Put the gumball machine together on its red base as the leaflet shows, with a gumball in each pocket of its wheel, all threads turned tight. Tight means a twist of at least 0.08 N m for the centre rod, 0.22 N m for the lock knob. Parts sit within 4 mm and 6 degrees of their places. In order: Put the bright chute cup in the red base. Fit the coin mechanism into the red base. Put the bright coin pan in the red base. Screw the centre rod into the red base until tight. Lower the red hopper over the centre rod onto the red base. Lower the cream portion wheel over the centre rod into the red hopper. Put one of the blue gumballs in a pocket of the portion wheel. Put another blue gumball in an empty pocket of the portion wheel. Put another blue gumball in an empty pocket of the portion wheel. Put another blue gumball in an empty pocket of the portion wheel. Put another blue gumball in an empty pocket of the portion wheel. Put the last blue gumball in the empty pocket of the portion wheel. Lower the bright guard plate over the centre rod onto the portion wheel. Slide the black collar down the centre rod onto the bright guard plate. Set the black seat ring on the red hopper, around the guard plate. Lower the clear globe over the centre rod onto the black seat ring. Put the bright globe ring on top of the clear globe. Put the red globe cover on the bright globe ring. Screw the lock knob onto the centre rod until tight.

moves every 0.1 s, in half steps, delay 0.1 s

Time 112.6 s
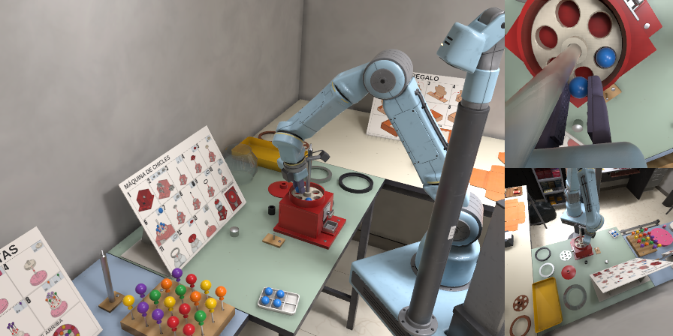C530 R540693543522597513551500414020e582589509

R500522500
R500520500
R500518500
R500514500
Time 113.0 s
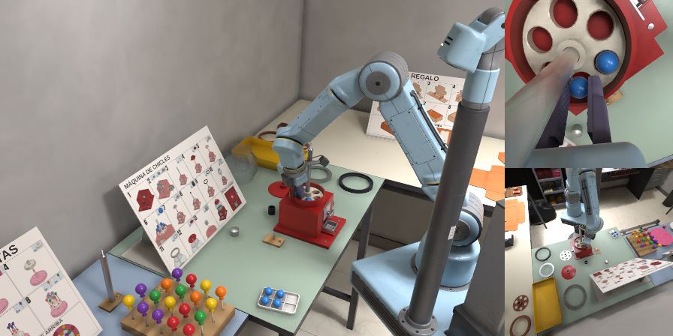C530 R540697543522597513551500414020e580590510

R500508500
hold
hold
R500500500500500500510
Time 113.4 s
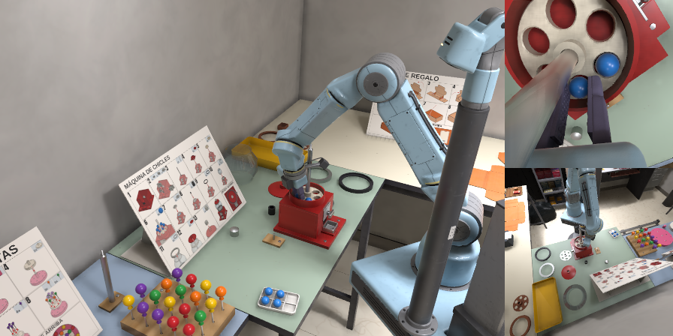C530 R540699543522597513551500414020e579591510

R500500500500500498505
hold
hold
hold
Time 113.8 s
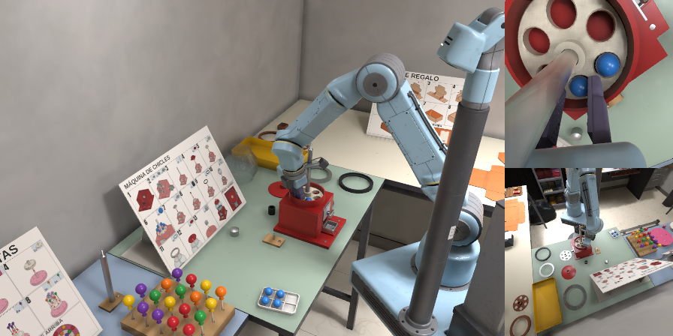C530 R540699543523596513551500414025e579591510

hold
R498486498
R495472492500502502500
R492460473500512502503
R487456449498524502500
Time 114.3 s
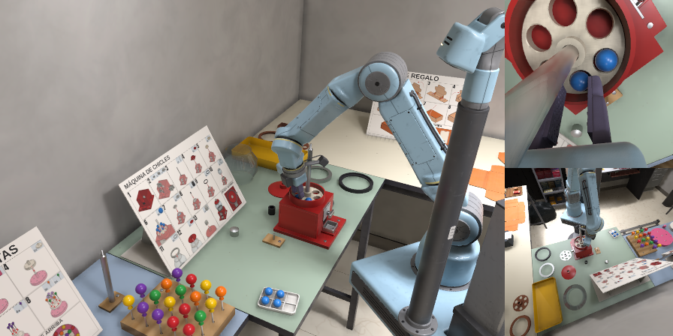C530 R540696542522597513551500414025e580590509

R485472423497536506500
R484492405497548508500
R479510399499552508500
R477522400499554508500
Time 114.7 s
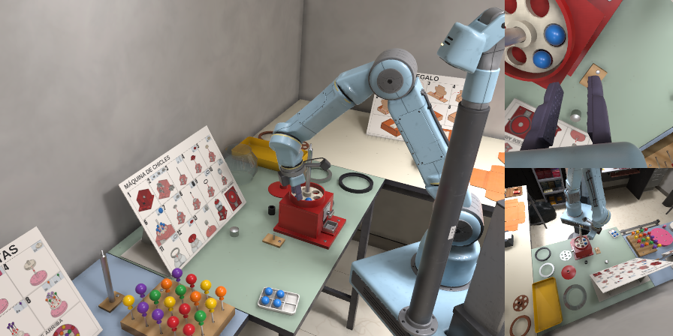C530 R537690526521598506526500403028e583587502

R475530402499554508500
R474536404499552508500e474510456
R472540406501552508500
R472540408503554508500
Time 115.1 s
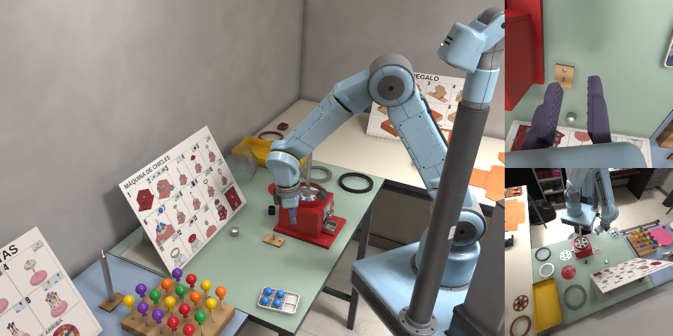C530 R531696505515599498486500401028e579588494

R472542410503554508500
R472542408503554508500
R472542408505554508500
R472540408505552508500
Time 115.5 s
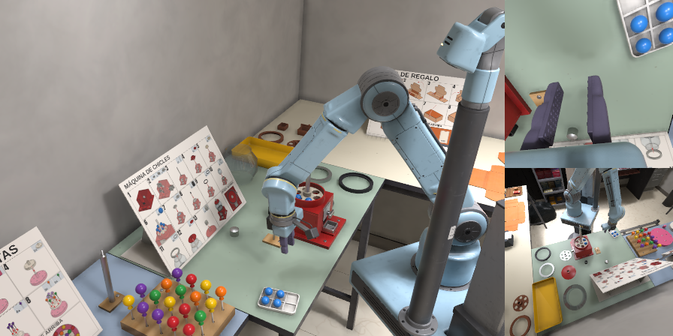C530 R525705484508600495447500415028e572592482

R474538414507550507500
R477538420507548505500
R480530435505538506500
R486520455502526504500
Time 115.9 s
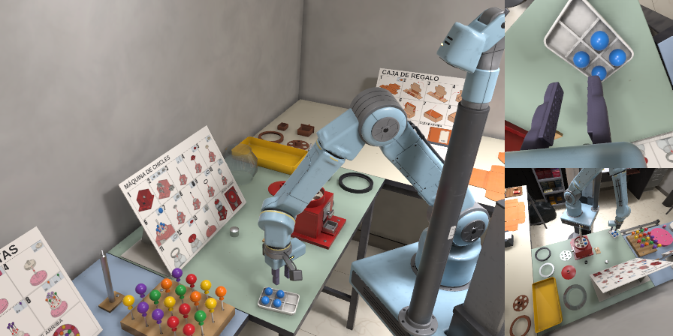C530 R520714465502600498419500442028e567598465

R494510478502514502500
R497504494
hold
R500498500
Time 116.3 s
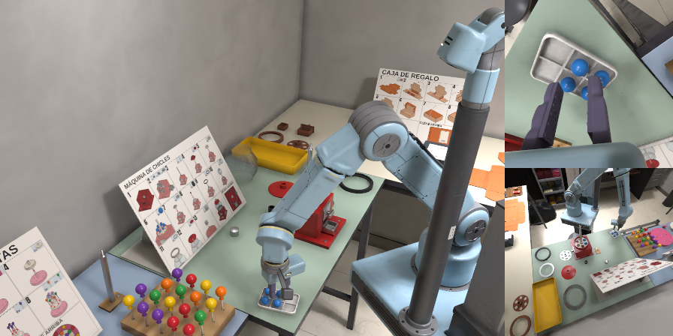C530 R518717459500600499412500452028e566601459

R500500500
R500512500
R500526500
R500532500
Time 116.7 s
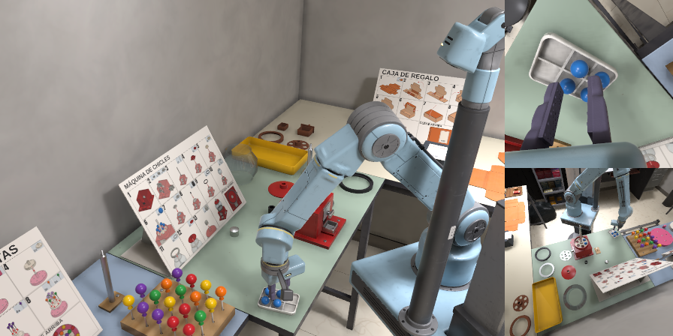C530 R518719459500600499412500452028e566602459

R500532502498500500500
R502526502
R502518502
hold
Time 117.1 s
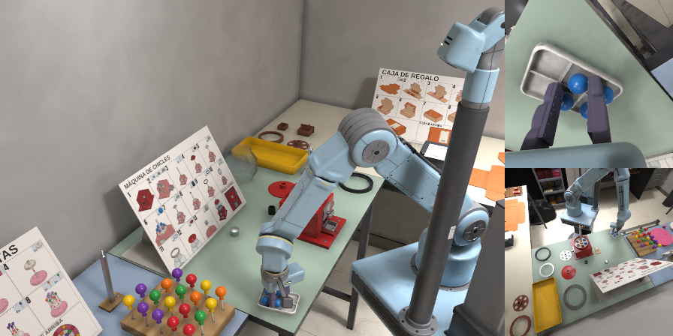C530 R518725459500600498412499452028e562606459

R500502500
R500500500500500500490
hold
hold
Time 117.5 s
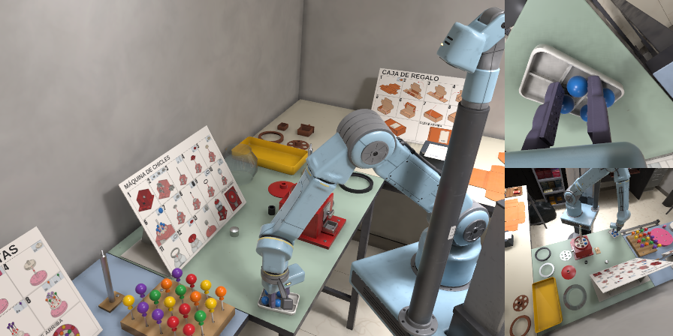C530 R518726459500600498412499452024e561606459

hold
hold
R500500500500500500497
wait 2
R500488500
R500476500
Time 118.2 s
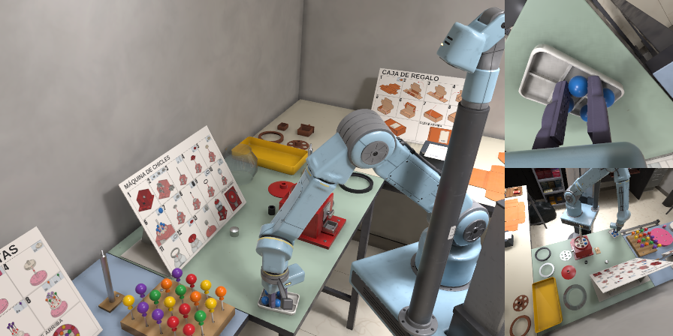C530 R518726459500600498412499452020e561606459

R502472500
R500476500
R500484500
hold
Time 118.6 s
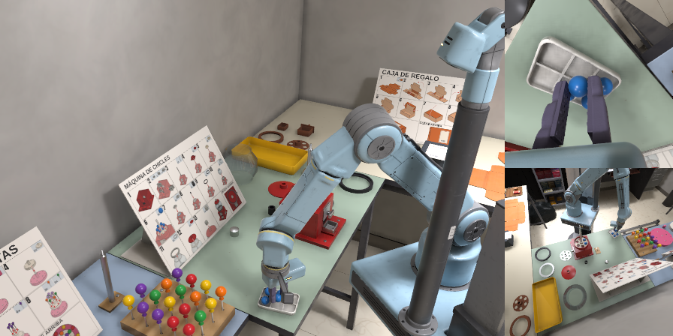C530 R518720459500600498412499452020e564603460

hold
R501484510500498498500
R502464522498494498500
R501442540496490498500
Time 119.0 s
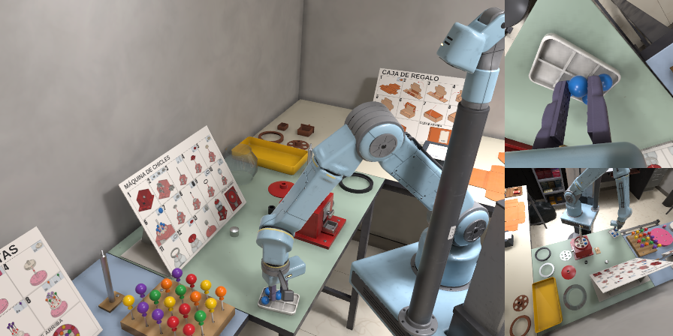C530 R518718460501600498412500452020e565602460

R505426554496486496500
R506416566494484497500
R507416576493484495500
R508426590493484495500
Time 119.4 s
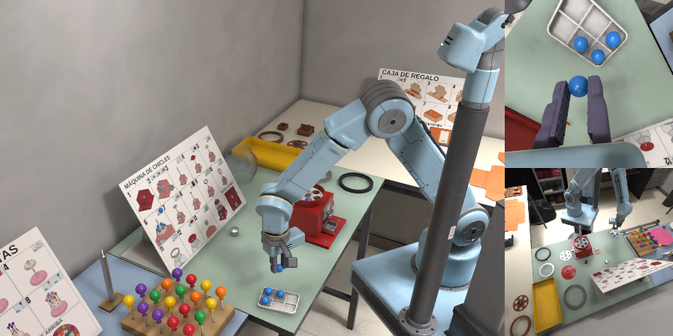C530 R519703471503600495418499443020e573593471

R509436598493482495500
R509454606493482495500
R508472612493484495500e502498550
R508486618495484494500
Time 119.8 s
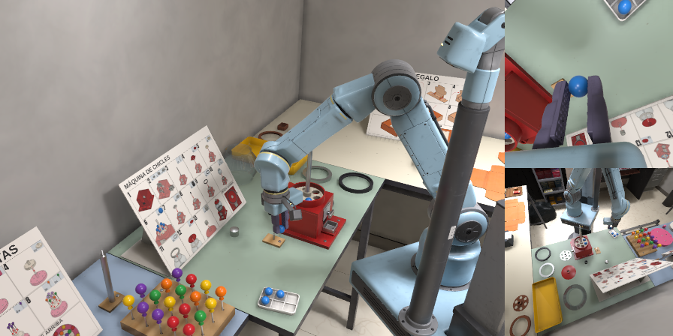C530 R521689492507599491426499433020e579587485

R510496618495482494500
R510500620495482492500
R510502618495484492500
R514504617495484494500
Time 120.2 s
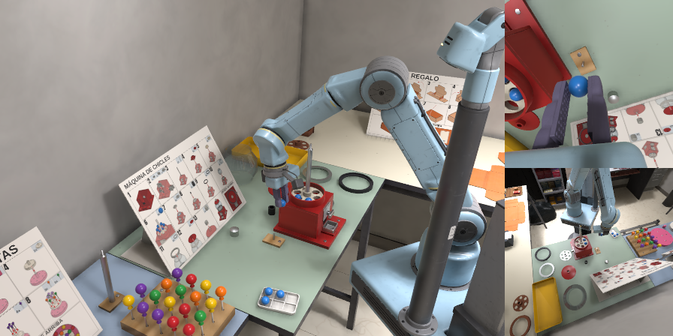C530 R523687519514598488435500424020e576590497

R524508614495482494500
R541518597495484494500
R555526576497486494500
R553524550498488496500
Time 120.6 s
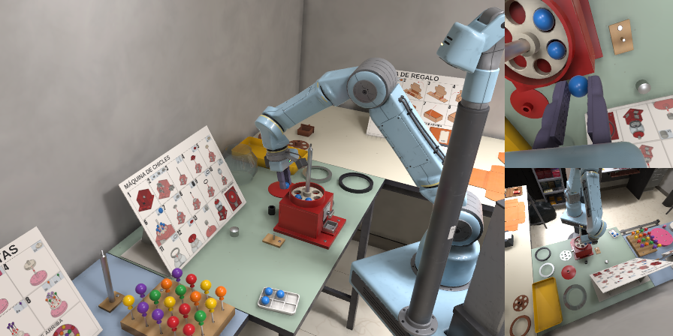C530 R529689543520597486446499416020e574595511

R541518529498492498500
R521510512500496498500
R506504503
hold
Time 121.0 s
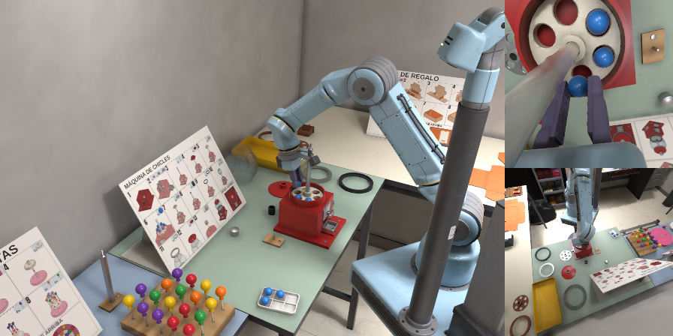C530 R537693551523596486451499413020e575595516

hold
R500508500
R500516500
R500522502
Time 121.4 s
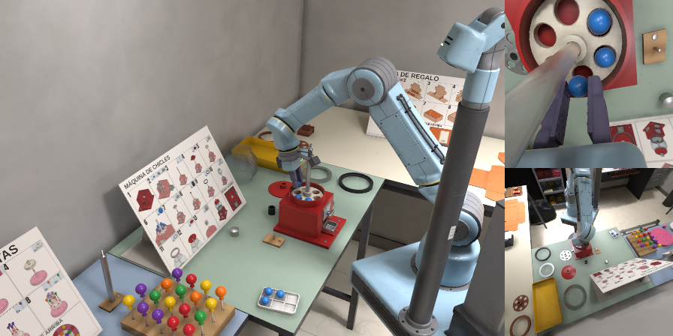C530 R537694551523596486451499413020e575596516

R500522500500502500500
R500518500
R500512500
R500506500
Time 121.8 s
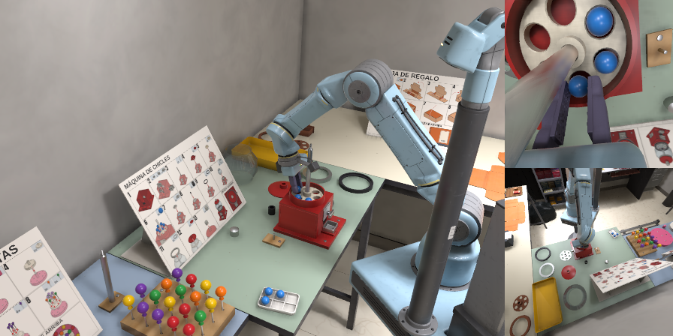C530 R537698551523596486451499413020e573598517

hold
hold
R500500500500500500505
hold
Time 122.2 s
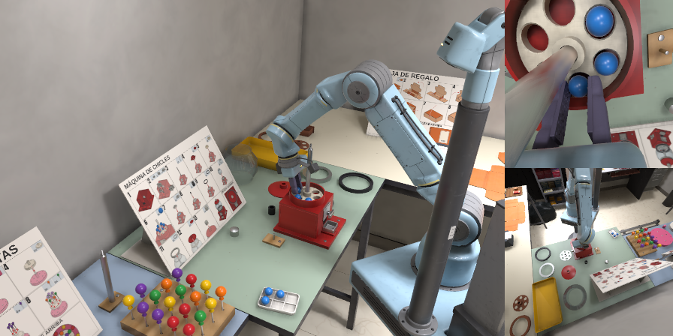C530 R537699551523596486451499413020e573598517

hold
hold
hold
hold
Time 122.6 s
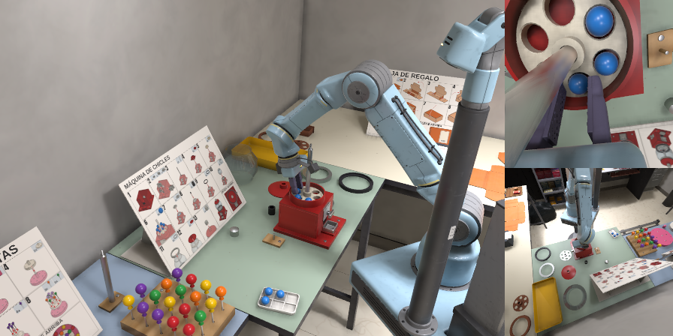C530 R537699551523596486451499413025e573598517

R496486500
R490470499500500500503
R469458487502500502500e502490476
R449456468502500504500e495490466
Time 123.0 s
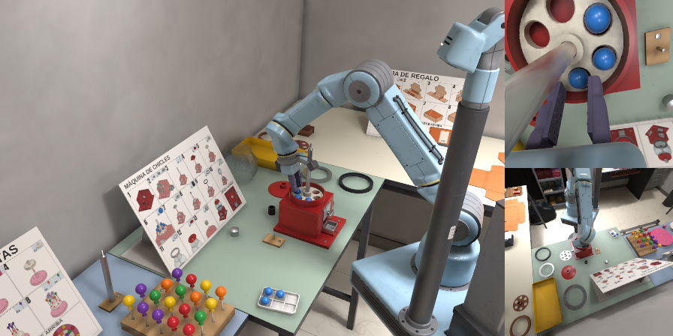C530 R536696551523596486451499413026e574597516

R444476431503500506500
R451502400505502508500
R466522383505502510500
R480534381505502510500
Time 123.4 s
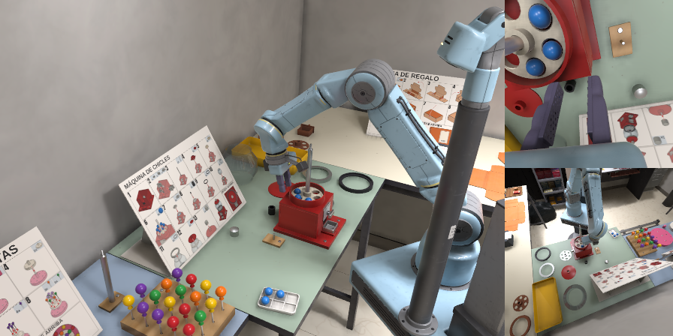C530 R525691537519598489450500413028e572595507

R490540382505502510500
R494544382505500510500
R496544384505500510500
R496546384505502508500
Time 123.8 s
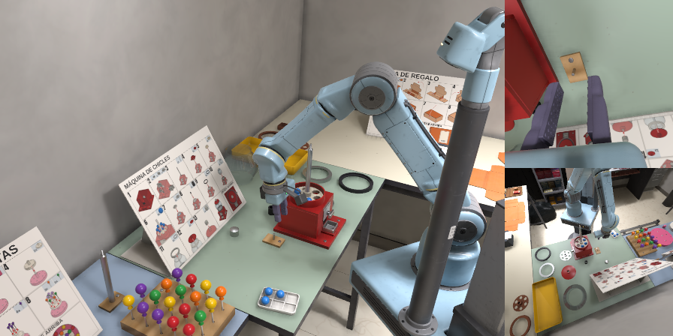C530 R522699510511599493449499414028e572593495

R496544384505502508500
R496544384505502510500
R498542390505502508500
R497540400505500508500
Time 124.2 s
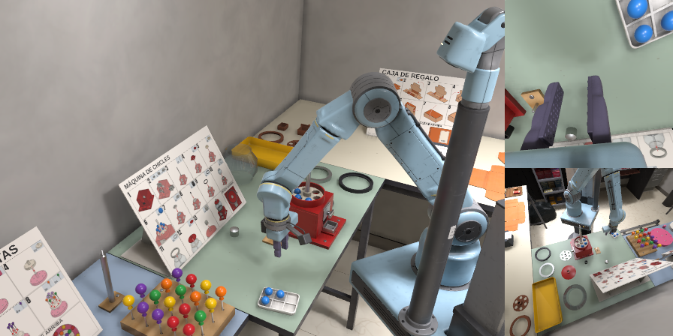C530 R521709485505600496448499415028e569595481

R497532422503500506500
R499520448502500504500
R500510472
hold
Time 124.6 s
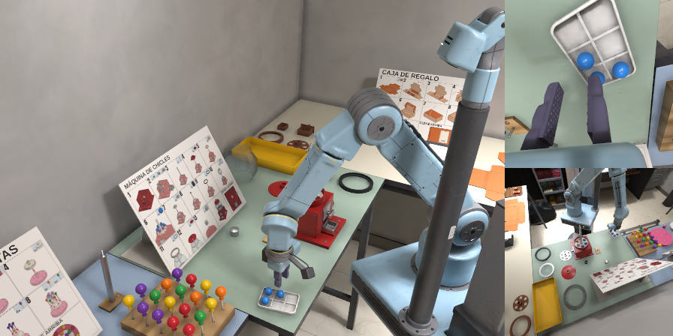C530 R521716467501600499448500415028e566598468

hold
hold
R500512500
R498526502
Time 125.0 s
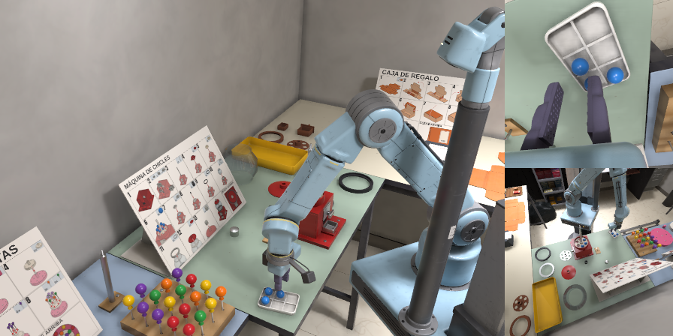C530 R521717466501600499448500415028e566599468

R498534502
R500532500
R500526502
R500518504
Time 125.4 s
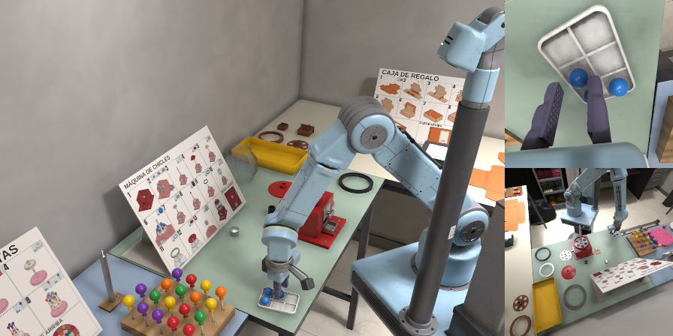C530 R521723466501600499448500415028e562603468

hold
hold
hold
R500500500500502500491
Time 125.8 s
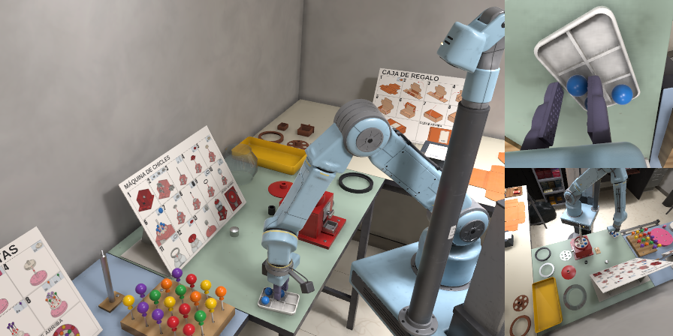C530 R521726467501600499448500415028e561604468

hold
hold
R500500500500500500495
hold
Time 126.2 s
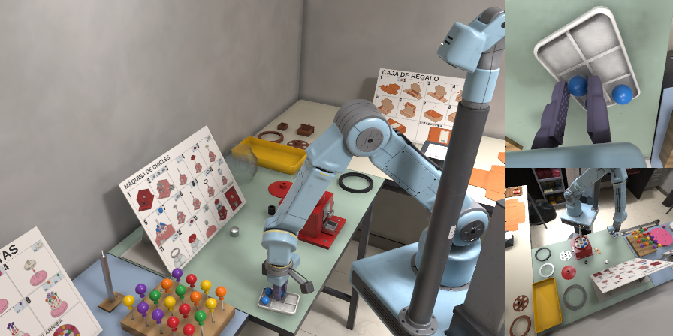C530 R521726467501600499447500415020e561604468

hold
R500500500500500500508
hold
hold
hold
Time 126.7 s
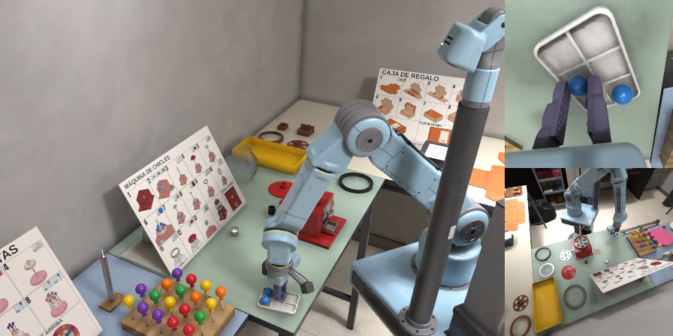C530 R521726466501600499447500415020e561604468

hold
R500488500
R500476500e518486496
R500472500e520484496
R500476500e516486499
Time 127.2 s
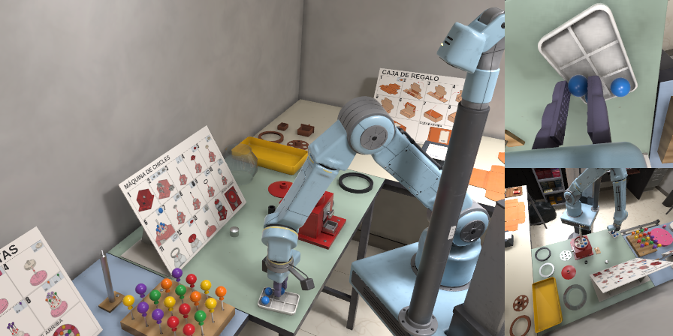C530 R521722467500600499447500415020e562602467

R500484500e510490499
Re502496500
hold
R500502500
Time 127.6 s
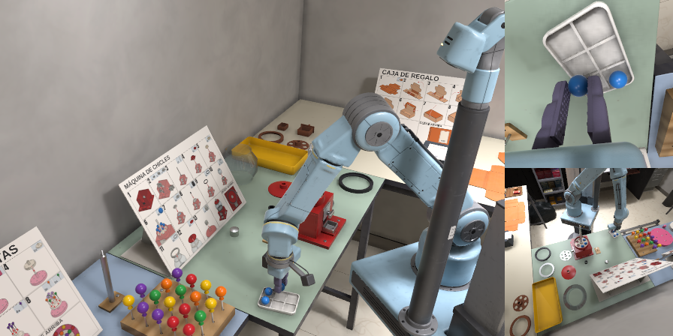C530 R521719467501600499447500415020e565600467

hold
hold
R500492520
R498484542
R498474570
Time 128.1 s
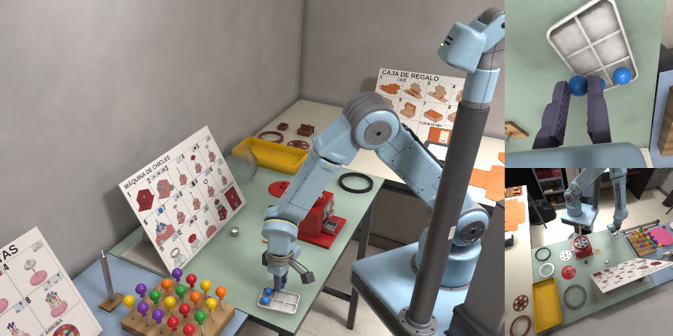C530 R521719469501600499447500415020e565600468

R496466593
R497460607498502500500
R496458613498506498500
R498458615498520496500
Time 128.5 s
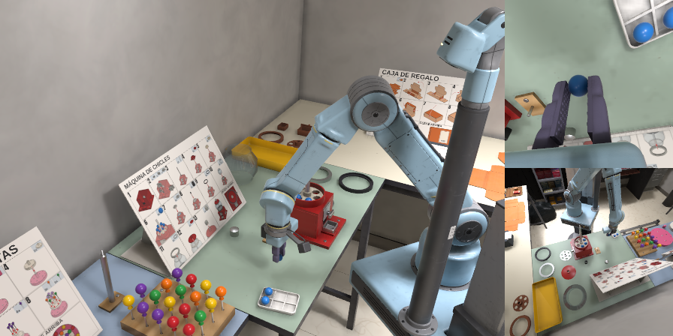C530 R520711490500600498446499416020e568596481

R498458615495534492500
R498458613493540493500
R496458613493540493500e502504546
R498458613493540493500
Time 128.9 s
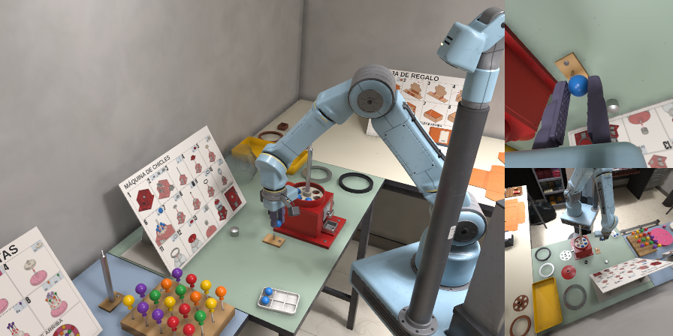C530 R520701516504600494427499432020e570594494

R498458613491540493500
R502458616490542495500
R510460614490542495500
R531468602492540497500
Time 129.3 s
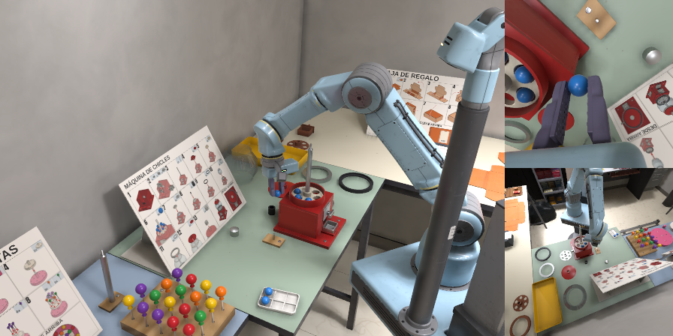C530 R520692541506599485409499458020e570596506

R554478588492540497500
R579500555490538499500
R588522524490536499500
R577526505494528499500
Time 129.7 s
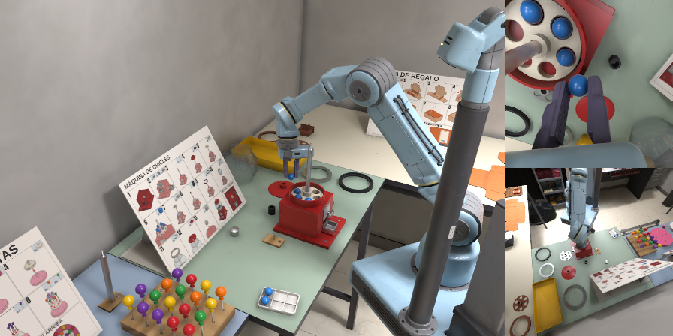C530 R533689557502597476401499487020e575596516

R552520501496518498500
R526512500
hold
R500500500500500500500
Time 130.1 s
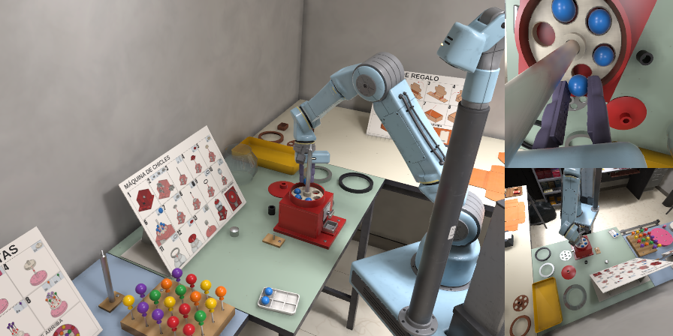C530 R543693557500596473400499499020e579594518

R500500500
R500502500
R500510500
R500518500e486510501
R500520500500502500500
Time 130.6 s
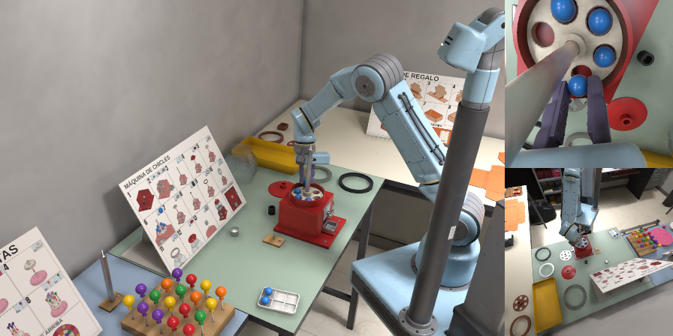C530 R543695557500596473400499499020e579594519

R500520500
R500516500500500500500
R498514500
hold
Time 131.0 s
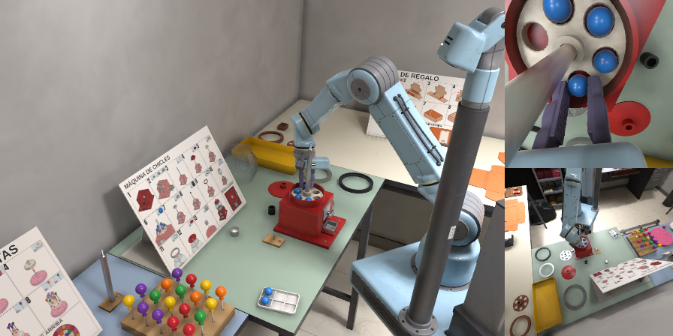C530 R543699557500596473400499500020e577596519

hold
hold
R500500500500500500510
R500500500500500500505
hold
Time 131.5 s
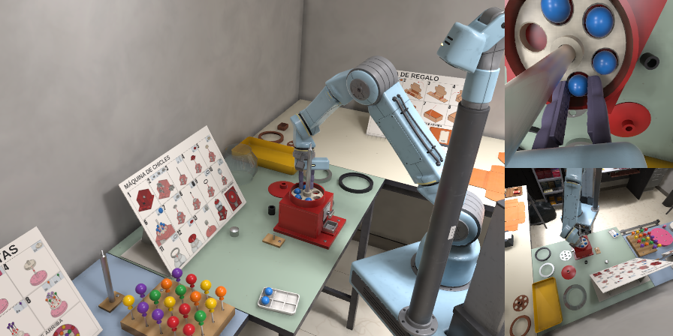C530 R543699557500596473400499500023e576597520

hold
hold
hold
R500488504
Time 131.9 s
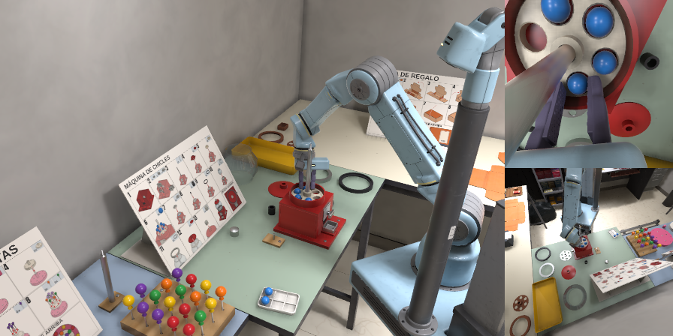C530 R543699557500596473400499500025e576596520

R495472508
R477456510502498500503
R455450508502498500503
R422456501504496500500
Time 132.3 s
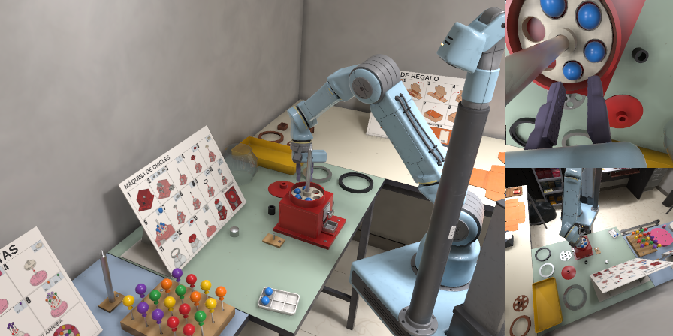C530 R539692559500597474400500499028e577595519

R399468491506494501500
R395490469506494501500
R407506446508494501500
R433522418508494501500
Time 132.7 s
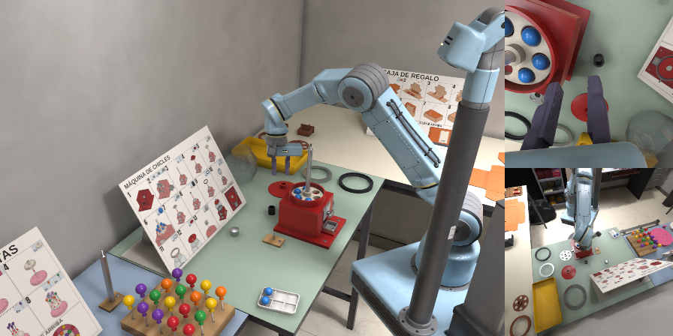C530 R519687555501598478400499495028e570599515

R459532399506494501500
R480534391506494501500
R490536386508494501500
R496536388508494501500e496492426
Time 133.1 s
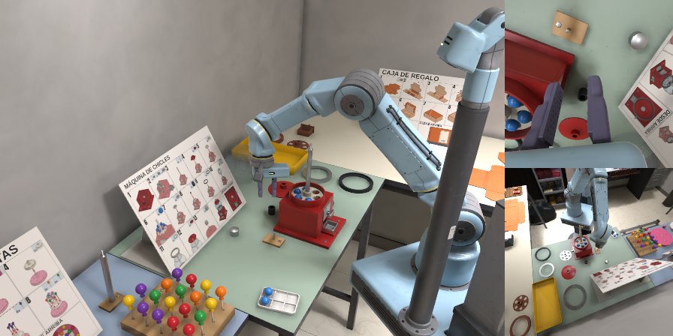C530 R510693532501599483401499490028e566599504

R496536388506494499500
R496538388506494499500
R498536390506494501500
R498536388508494501500
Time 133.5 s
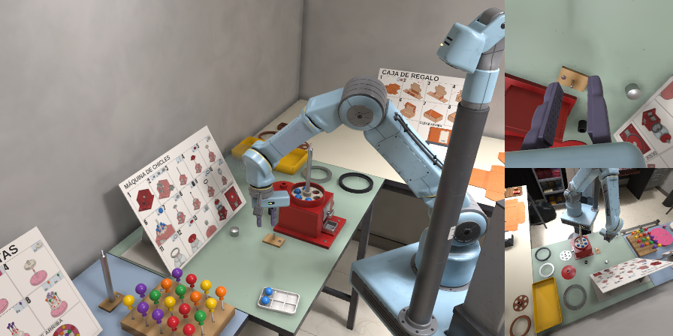C530 R510702508501599489401500485028e565598488

R496538386508494501500
R496538388506494501500
R498536390506494501500
R499534396506494501500
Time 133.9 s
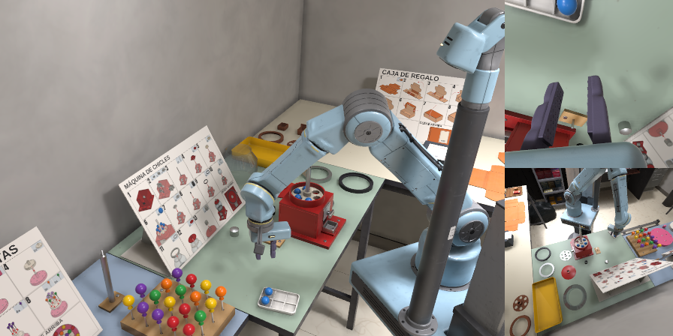C530 R509710483501600494402499481028e563600473

R498530406506494501500
R498522428
R499516448502498500500
R498508476
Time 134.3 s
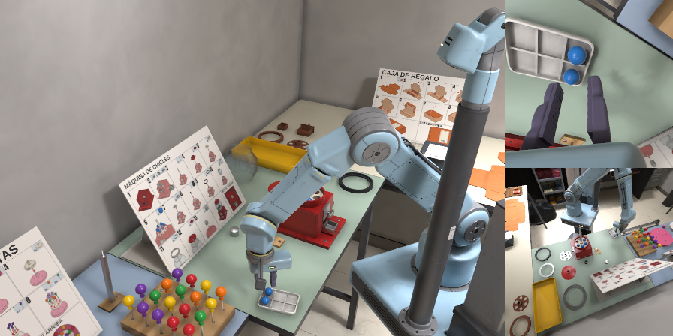C530 R509716464500600498403500478028e563605459

hold
R500500500
hold
R500502500
